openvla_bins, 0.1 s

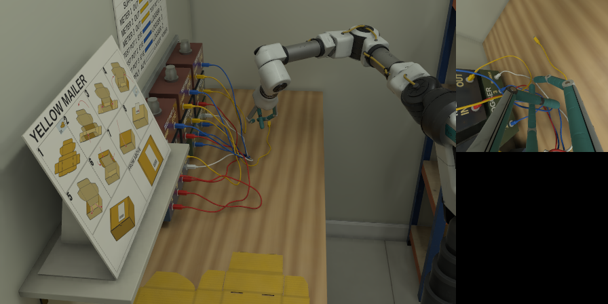R 96 -118 1903, -15 36 92, 24 92 -32, 37, tips 0 53 154, 9 5 200, -10 6 200. Base. Camera 1038, -3 -85 -53

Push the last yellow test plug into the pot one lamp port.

134 129 141 128 140 136 54 128 128 128 128 128 128 128 128 128 128 128 128
